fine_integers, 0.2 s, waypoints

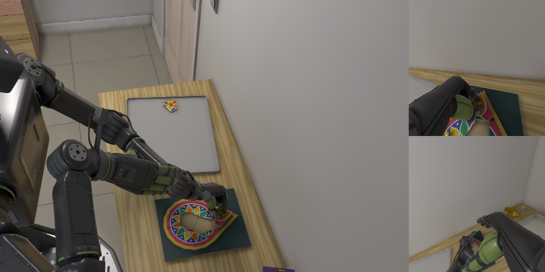R 387 -75 449, 33 65 -68, 87 -50 -6, 96, tips 15 -12 123, 21 106 124, 4 106 125, -13 107 122, -28 104 102. L 599 8 58, 32 -34 -88, -74 -67 -1, 0, tips 15 -38 125, 16 -58 126, 7 -44 64, -10 -42 58, -22 -42 52. Base. Camera 390 -673 1264, 12 63 -77, 99 -9 8
38717,-7536,44881,-22054,-12412,-9121,9600,1493,-1205,12306,2112,10563,12424,394,10631,12533,-1255,10667,12163,-2815,10435,10224,59871,788,5772,26308,-11654,6601,0,1515,-3758,12459,1577,-5801,12558,678,-4419,6419,-1047,-4168,5753,-2191,-4151,5199,0,0,0

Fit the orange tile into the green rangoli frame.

38726,-7540,44874,-22068,-12424,-9103,9600,1492,-1200,12307,2112,10562,12425,393,10631,12533,-1256,10666,12164,-2816,10434,10224,59824,531,4952,26318,-11636,6624,0,1540,-4464,12222,1703,-5049,12302,669,-4415,6401,-1064,-4186,5741,-2133,-4073,5268,10,6,-1
